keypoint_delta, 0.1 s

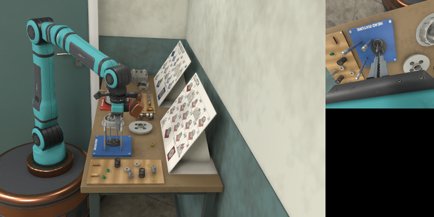R -144 691 1226, 0 100 0, -9 0 100, 3. Camera 776, 3 44 90, 100 -7 0

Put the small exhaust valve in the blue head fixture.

R500507500499501503500501494
